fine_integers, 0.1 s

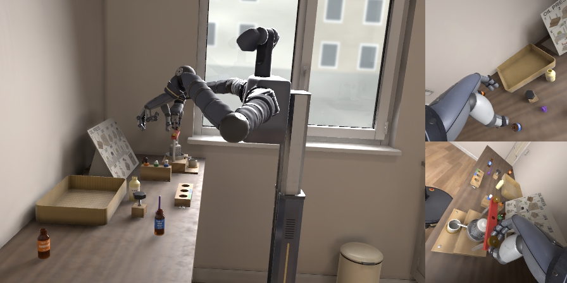R 439 -540 217, 0 -1 -100, 32 95 -1, 20, tips 15 29 124, 24 66 125, 5 63 124, -9 40 63, -21 39 57. L 470 291 374, -1 0 -100, -100 0 1, 73, tips 15 -3 125, 24 -91 126, 7 -91 125, -10 -40 66, -22 -39 60. Base. Camera 298 1838 682, -3 -98 -22, -100 1 6
43905,-53987,21731,-5101,-30965,103,2032,1476,2890,12357,2423,6556,12477,535,6288,12422,-948,3999,6290,-2065,3885,5694,46952,29075,37410,22194,-22151,-30,7283,1498,-281,12469,2402,-9060,12562,664,-9068,12529,-980,-4011,6596,-2151,-3876,5950,0,0,0

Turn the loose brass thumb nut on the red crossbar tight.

43779,-53971,21725,-11714,-29107,79,555,1816,5547,11405,2184,5276,12088,554,5045,11944,-953,4023,6054,-2039,3946,5473,46851,29075,37438,22200,-22160,-25,7346,1506,-225,12465,2399,-9077,12560,661,-9084,12530,-985,-4009,6566,-2128,-3873,5945,-9,0,4
